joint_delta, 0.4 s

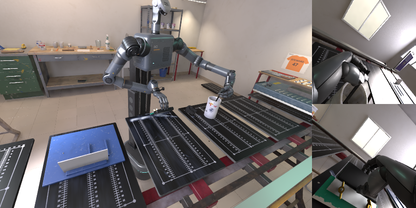R joints -33 27 -62 114 -87 -73 100, 282 -84 77, 48 -18 -86, 81 -27 52, 46, tips 16 16 124, 26 79 125, 6 79 125, -16 80 121. L joints 19 58 -19 82 136 -64 -1, 548 235 212, -34 -91 -24, -94 33 8, 0, tips 17 -39 124, 24 -54 124, 6 -52 125, -14 -43 56. Torso joints 829. Base. Camera 884 -807 648, -60 63 -50, 69 72 8

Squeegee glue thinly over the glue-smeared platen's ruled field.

R541492549495551536477485t508548479i499472493m500483495r496494500 L504497498496498499501501t503475489i499512495m500515491r500500500 B500500500
